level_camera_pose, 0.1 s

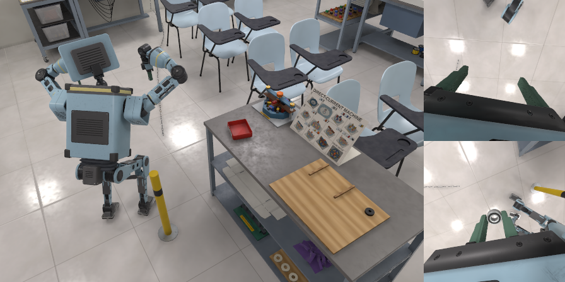R -491 1188 2001, 1 100 0, 39 0 -92, 31. L -944 1232 2011, 0 100 1, -93 1 -36, 110. Base. Camera 1395, -3 67 74, 100 4 0
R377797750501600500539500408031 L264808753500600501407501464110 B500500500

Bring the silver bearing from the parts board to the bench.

R377797750501600500539500408020 L264808753501600501407501464110 B540477465
